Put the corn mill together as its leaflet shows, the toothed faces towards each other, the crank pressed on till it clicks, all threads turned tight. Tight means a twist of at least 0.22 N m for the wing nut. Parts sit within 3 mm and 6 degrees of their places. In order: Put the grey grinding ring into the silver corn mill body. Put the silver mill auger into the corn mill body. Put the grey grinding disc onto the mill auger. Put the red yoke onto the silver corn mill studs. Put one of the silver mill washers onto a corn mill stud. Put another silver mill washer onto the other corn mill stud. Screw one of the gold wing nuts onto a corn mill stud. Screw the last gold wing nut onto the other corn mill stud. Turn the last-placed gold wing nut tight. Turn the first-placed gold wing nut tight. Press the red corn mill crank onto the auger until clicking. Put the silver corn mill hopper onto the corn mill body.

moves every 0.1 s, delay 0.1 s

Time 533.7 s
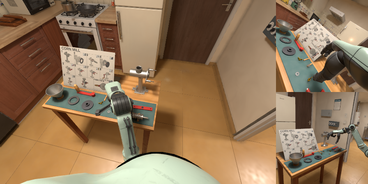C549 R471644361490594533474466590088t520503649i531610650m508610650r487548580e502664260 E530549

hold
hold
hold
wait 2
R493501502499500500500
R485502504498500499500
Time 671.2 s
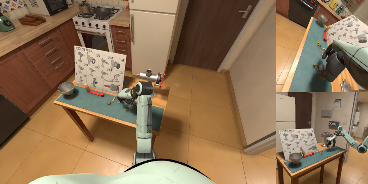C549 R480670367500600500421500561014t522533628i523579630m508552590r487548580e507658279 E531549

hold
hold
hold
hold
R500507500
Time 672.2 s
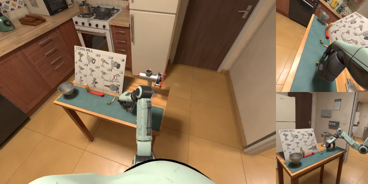C549 R481680367500600500421500561014t522533628i523579630m508552590r487548580e507660274 E531549

R500511499
R500507500
R500504500
hold
hold
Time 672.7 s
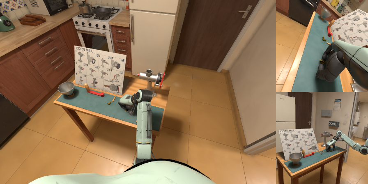C549 R481685367500600500421500561014t522533628i523579630m508552590r487548580e507661273 E531549

Ri500501501
hold
hold
Rt500502500i500499501
Rt500505500i500496501
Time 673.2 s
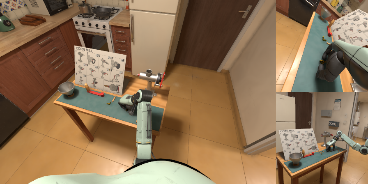C549 R481685367500600500421500561014t522533628i523579630m508552590r487548580e507661273 E531549

hold
Ri500495500
Ri501495500
Rt500501500i501495500
Rt500501500i500495500
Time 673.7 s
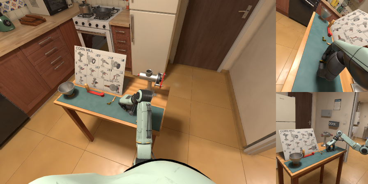C549 R481685367500600500421500561006t522538628i524574630m508552590r487548580e507661273 E531549

R500500500t500502500i500496500
Rt500503500i500496500
Rt500504500i500496500
Rt500499500i500500501
R500501499t501503498i501497498m500500498r500500498
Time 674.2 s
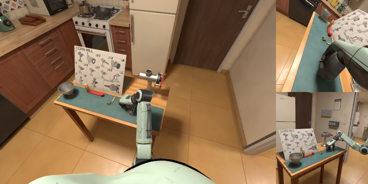C549 R480684367500600500421500561001t522540629i524569631m508552590r487548580e507661273 E531549

Rt501507496i501493496m500499496r500500496
Rt501510495i502491495
Rm500500496r500500496
R501501500t501510496i502490495m500500496r500500497
Rm500500496r500500497
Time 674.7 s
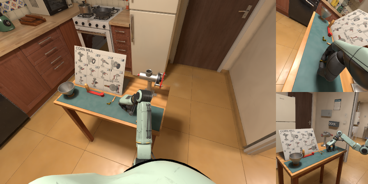C549 R480685367500600500421500561000t522541628i525568630m508552585r487549575e507661273 E531549

R500501500m500500496r500500497
Rm500500496r500501497
hold
R500502500m500500497r500501497
hold
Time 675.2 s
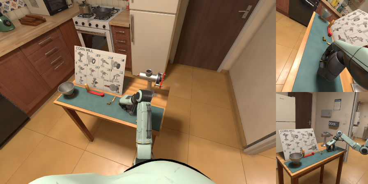C549 R480685367500600500421500561000t522541628i525568630m508552579r487550571e507661273 E531549

Rm500501498r500501497
hold
hold
Rm500501499r500501499
hold
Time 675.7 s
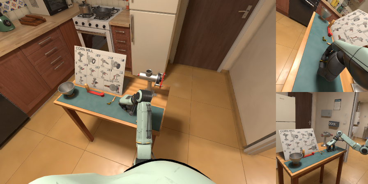C549 R480685367500600500421500561000t522541628i525568630m508553577r487551568e507661273 E531549

hold
hold
hold
hold
hold
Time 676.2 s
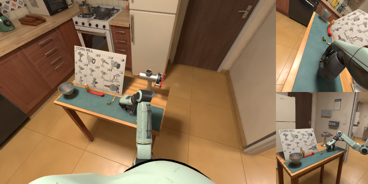C549 R480685367500600500421500561001t522541628i525568630m508554576r487551567e507661273 E531549

hold
hold
hold
hold
hold
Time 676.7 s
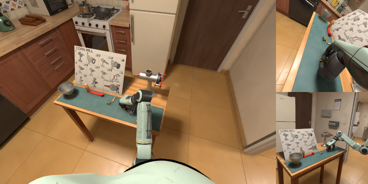C549 R480685367500600500421500561001t522541628i525568630m508554576r487551567e507661273 E531549

hold
hold
hold
hold
hold
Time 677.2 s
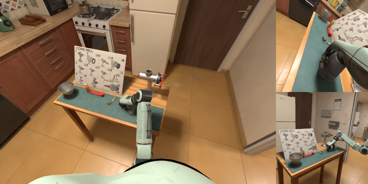C549 R480685367500600500421500561001t522541628i525568630m508554576r487551567e507661273 E531549

hold
hold
hold
hold
hold
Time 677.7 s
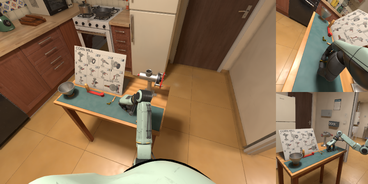C549 R480685367500600500421500561001t522541628i525568630m508554576r487551567e507661273 E531549

hold
hold
hold
hold
hold
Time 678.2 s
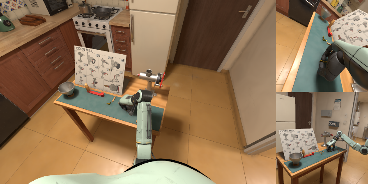C549 R480685367500600500421500561001t522541628i525568630m508554576r487551567e507661273 E531549

hold
hold
hold
hold
hold
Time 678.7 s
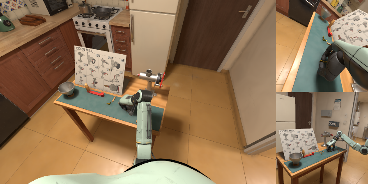C549 R480685367500600500421500561001t522541628i525568630m508554576r487551567e507661273 E531549

hold
hold
hold
hold
R500497500
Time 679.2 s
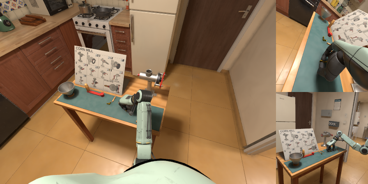C549 R480685367500600500421500561001t522541628i525568630m508554576r487551567e507661273 E531549

R500491500
R500481501
R502474500499501501500
R511477500498504506500
R520487501496506511500
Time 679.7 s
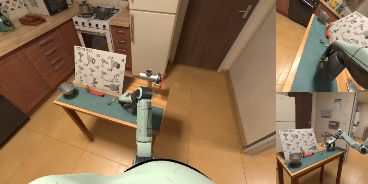C549 R481676366498600500422499563001t522541628i525568630m508554576r487551567e509659276 E531549

R525497501495508514500
R526503502495509515500
R526506502495509515500t503510496
R526505502495509515500
R526505503496509515500
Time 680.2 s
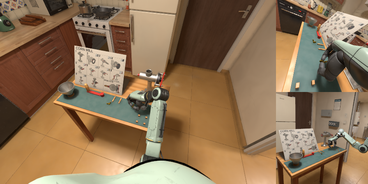C549 R494675367470595493435485575001t523541628i525568630m508554576r487551567e517660274 E531549

R527504504496509515500
R527503505495509515500
R527502506495509515500
R527502507496509514500
R527501509496509514500
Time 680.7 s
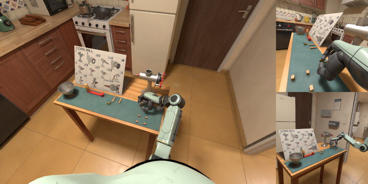C549 R508676370442581493455476586001t524541628i525568630m508554576r487551567e524659274 E531549

R527499509495509515500
R527498510495509515500
R527496512496509515500
R527495513496509515500
R527493515495509514500
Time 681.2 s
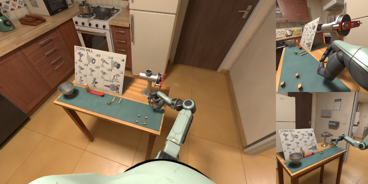C549 R522674376420560498478474594001t524541628i525568630m508554576r487551567e533655278 E531549

R527491516495509514500
R526489518495510515500
R526486520495510515500
R525483522496509514500
R526480523496509514500
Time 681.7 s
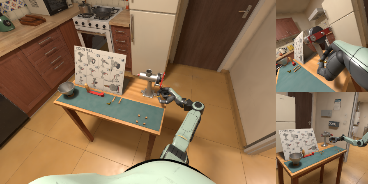C549 R536666387407535509502481598001t524541628i525568630m508554576r487551567e541649285 E531549

R525477525495510515500
R524474528495510515500t500510496
R523471529495510514500
R521469529495509513500
R515473526496507510500
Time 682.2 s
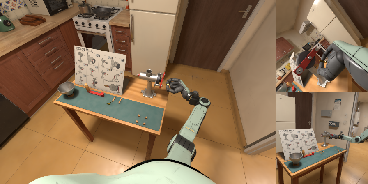C549 R550651403403509524523494597001t523541628i525568630m508554576r487551567e548640293 E531549

R508479521497506508500
R498488513
R491495507500502501500
hold
hold
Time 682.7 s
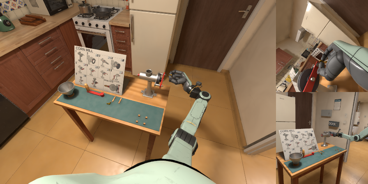C549 R551643411405500530530500595001t523541628i525568630m508554576r487551567e548639295 E531549

hold
hold
R499500500
hold
hold
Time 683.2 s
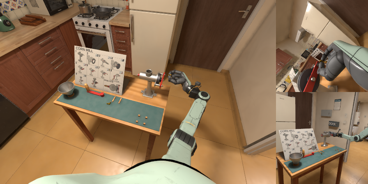C549 R551643411405500530530500595001t523541628i525568630m508554576r487551567e547639295 E531549

hold
hold
hold
hold
hold
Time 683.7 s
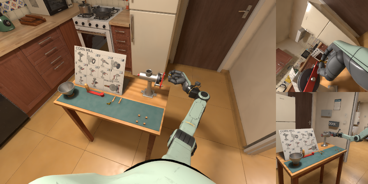C549 R551643411405500530530500595001t523541628i525568630m508554576r487551567e547639295 E531549

hold
hold
hold
hold
hold
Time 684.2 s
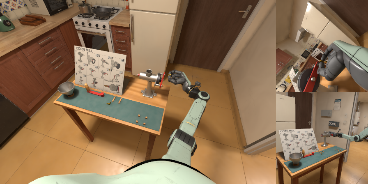C549 R551643411405500530530500595001t523541628i525568630m508554576r487551567e547639295 E531549

hold
hold
hold
hold
hold
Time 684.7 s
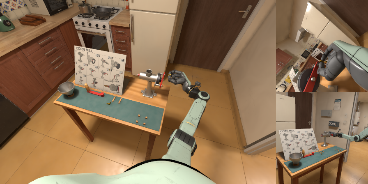C549 R551643411405500530530500595001t523541628i525568630m508554576r487551567e547639295 E531549

hold
hold
hold
hold
hold
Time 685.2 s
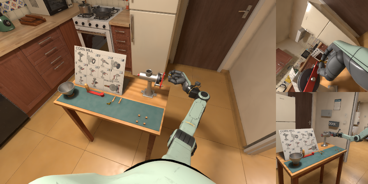C549 R551643411405500530530500595001t523541628i525568630m508554576r487551567e547639295 E531549

hold
hold
hold
hold
hold
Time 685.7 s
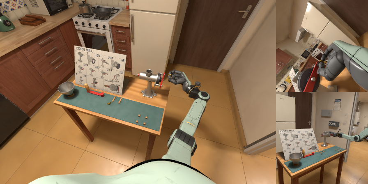C549 R551643411405500530530500595001t523541628i525568630m508554576r487551567e547639295 E531549

hold
hold
hold
hold
hold
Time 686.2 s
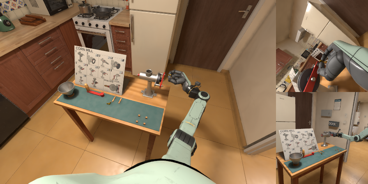C549 R551643411405500530530500595001t523541628i525568630m508554576r487551567e547639295 E531549

hold
hold
hold
hold
hold
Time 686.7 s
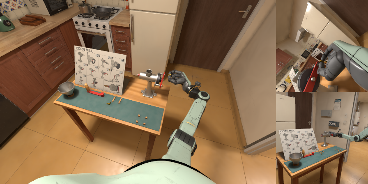C549 R551643411405500530530500595001t523541628i525568630m508554576r487551567e547639295 E531549

hold
hold
hold
hold
hold
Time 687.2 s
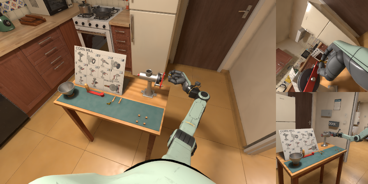C549 R551643411405500530530500595001t523541628i525568630m508554576r487551567e547639295 E531549

hold
R498500500500501501500
R495500501500502501500
R493500501501503501500
R493500501501503502500
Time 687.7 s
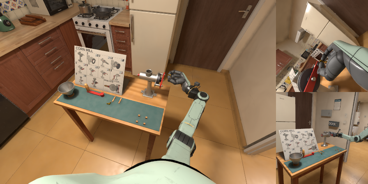C549 R550643412405499532532500595001t523541628i525568630m508554576r487551567e545641293 E531549

R495501501
R496500501
R497499502500501500500
R497500501
R497500500498500501500
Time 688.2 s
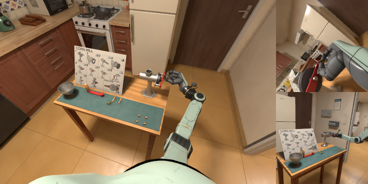C549 R547643412406498535535500594001t523541628i525568630m508554576r487551567e543643292 E531549

R498500500495500501500
R500500500492500502500
R500500500488500504500
R500501500485500505500t502509496i502489493
R500501500483500505500
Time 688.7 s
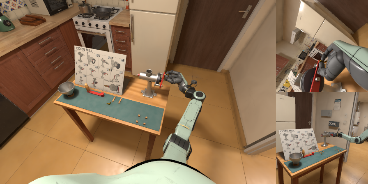C549 R547643412406499535535517592001t522541628i525568630m508554576r487551567e542644292 E531549

R500501500483499506500
R500500500483499506500
R500500499482500505500
R500500499483500505500
R500500499483500505500
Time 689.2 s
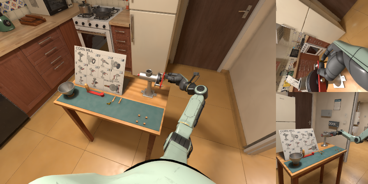C549 R547643412407500536531550581001t523541628i525568630m508554576r487551567e544642294 E531549

R500500499483500505500
R500500499483499505500
R500500499483499506500
R500500499483500506500
R500500499483500505500
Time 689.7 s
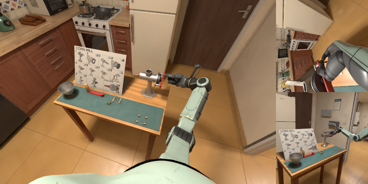C549 R547643412406501535523577560001t523541628i525568630m508554576r487551567e546636300 E531549

R500500499483500505500
R500500499484500505500
R500500499486499504500
R500500499489499503500
R500500499492500502500
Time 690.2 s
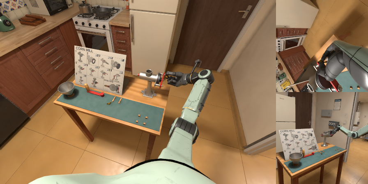C549 R546643412406503534515593534001t523541628i525568630m508554576r487551567e550628306 E531549

R500500499495500501500
hold
R500500500499500500500
hold
hold
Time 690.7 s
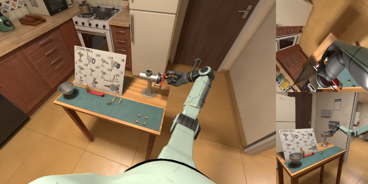C549 R546643412406504534514595528001t523541628i525568630m508554576r487551567e550626308 E531549

hold
hold
hold
Rt501507497i502492495
Rt500502499i500497499
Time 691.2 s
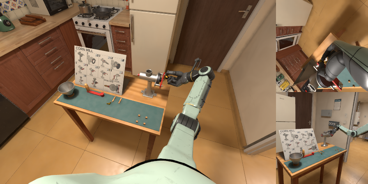C549 R546643412406504534514595528001t523541628i525568630m508554576r487551567e550626307 E531549

Rt500499500i500501500
hold
Rt500499500i500501500
Rt500499500i500501500
Rt500497500i499503500
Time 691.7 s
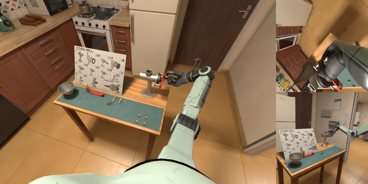C549 R546643412406504534514595528003t523539629i525569630m508554576r487551567e550626307 E531549

Rt500493500i499509500m500499504r500499504
Rt500492501i499509500m500499507r500498506
Rt499496500m500500507r500499506
Rt499500500m500500507r500499507
Rm500500507r500499506
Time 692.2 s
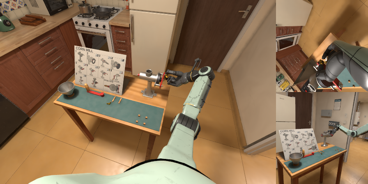C549 R546643412406504534514595528015t522532629i523579630m508553583r487550573e550626307 E531549

Rt500501500r500499505
hold
hold
Rm500500501r500500501
hold
